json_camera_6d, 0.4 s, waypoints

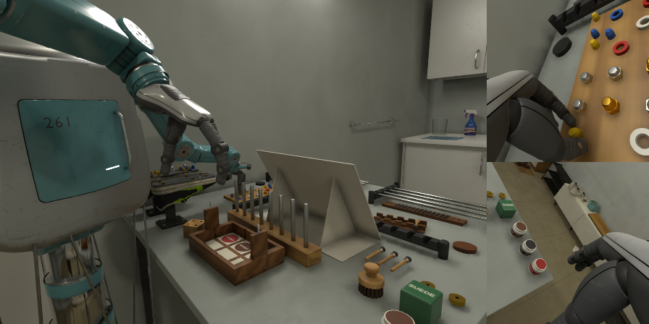R -80 14 435, 4 98 18, 88 5 -48, 96, tips 15 -12 123, 21 106 124, 4 106 125. L -10 142 1361, 5 98 18, -23 19 -95, 10, tips 15 -29 125, 16 -64 125, 6 -44 75. Base. Camera 416, -4 -98 -18
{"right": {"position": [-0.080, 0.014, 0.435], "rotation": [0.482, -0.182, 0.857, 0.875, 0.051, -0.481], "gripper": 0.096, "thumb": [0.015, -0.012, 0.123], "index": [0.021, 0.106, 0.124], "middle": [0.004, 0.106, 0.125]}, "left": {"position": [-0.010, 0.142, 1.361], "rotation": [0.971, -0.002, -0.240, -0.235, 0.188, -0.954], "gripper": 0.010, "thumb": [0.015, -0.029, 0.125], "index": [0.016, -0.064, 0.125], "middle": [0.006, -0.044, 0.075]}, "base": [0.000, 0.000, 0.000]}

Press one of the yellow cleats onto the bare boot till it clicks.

{"right": {"position": [-0.079, 0.014, 0.437], "rotation": [0.482, -0.181, 0.857, 0.875, 0.051, -0.481], "gripper": 0.096, "thumb": [0.015, -0.012, 0.123], "index": [0.021, 0.106, 0.124], "middle": [0.004, 0.106, 0.125]}, "left": {"position": [-0.010, 0.145, 1.361], "rotation": [0.971, -0.001, -0.238, -0.234, 0.188, -0.954], "gripper": 0.000, "thumb": [0.016, -0.037, 0.125], "index": [0.016, -0.058, 0.125], "middle": [0.006, -0.044, 0.074]}, "base": [0.000, 0.000, 0.000]}
